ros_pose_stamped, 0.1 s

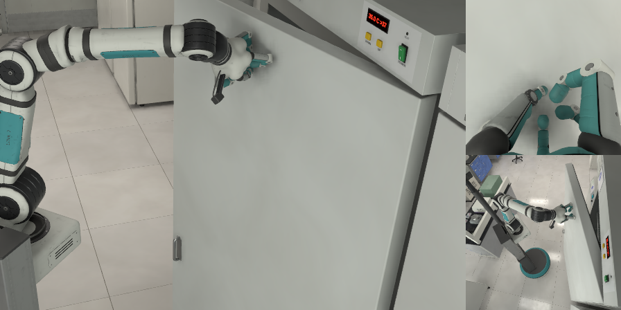R 404 -456 1754, 84 -13 -53, 49 62 61, 20, tips 0 0 147, 26 -9 108, 16 22 108, -16 22 108, -25 -9 108. Camera -983 -1010 2373, 80 33 -50, 41 -91 5
pose: {position: {x: 0.4039, y: -0.4564, z: 1.7545}, orientation: {x: 0.406, y: 0.775, z: 0.156, w: 0.458}}
gripper: {position: 0.0198}
thumb: {thumb_x: 0.0000, thumb_y: -0.0001, thumb_z: 0.1465}
index: {index_x: 0.0257, index_y: -0.0086, index_z: 0.1080}
middle: {middle_x: 0.0158, middle_y: 0.0215, middle_z: 0.1082}
ring: {ring_x: -0.0159, ring_y: 0.0217, ring_z: 0.1081}
little: {little_x: -0.0251, little_y: -0.0086, little_z: 0.1079}

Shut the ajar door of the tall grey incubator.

pose: {position: {x: 0.4318, y: -0.4727, z: 1.7561}, orientation: {x: 0.406, y: 0.774, z: 0.154, w: 0.460}}
gripper: {position: 0.0202}
thumb: {thumb_x: 0.0000, thumb_y: -0.0001, thumb_z: 0.1468}
index: {index_x: 0.0260, index_y: -0.0085, index_z: 0.1088}
middle: {middle_x: 0.0154, middle_y: 0.0213, middle_z: 0.1089}
ring: {ring_x: -0.0160, ring_y: 0.0220, ring_z: 0.1080}
little: {little_x: -0.0252, little_y: -0.0077, little_z: 0.1089}
